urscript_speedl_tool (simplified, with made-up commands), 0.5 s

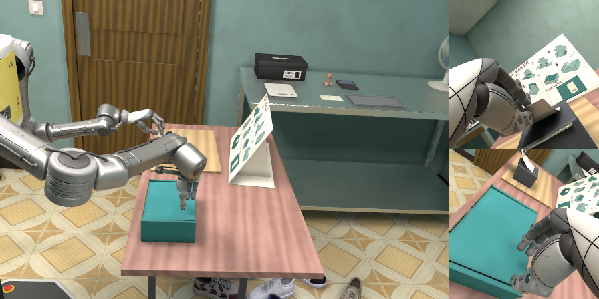R -70 771 1145, -5 100 0, 5 0 100, 40, tips 14 23 134, 25 78 136, 6 79 136, -11 79 131. L -216 783 1670, 70 71 10, -70 71 -10, 0, tips 17 -43 132, 25 -55 134, 7 -57 135, -12 -54 130. Base. Camera 922, 4 45 89, 100 -8 0

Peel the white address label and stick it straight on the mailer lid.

right: speedl(in_tool([0.000, 0.000, 0.000, 0.00, 0.00, 0.00]), a=5)
right: rq_move(159)
right: set_thumb([0.000, 0.000, 0.000])
right: set_index([0.000, 0.000, 0.000])
right: set_middle([0.000, 0.000, 0.000])
right: set_ring([0.000, 0.000, 0.000])
left: speedl(in_tool([0.000, -0.094, -0.059, 0.00, 0.00, 0.00]), a=5)
left: rq_move(255)
left: set_thumb([0.000, 0.000, 0.000])
left: set_index([0.000, 0.000, 0.000])
left: set_middle([0.000, 0.000, 0.000])
left: set_ring([0.000, 0.000, 0.000])
set_base([0.000, 0.000, 0.000])
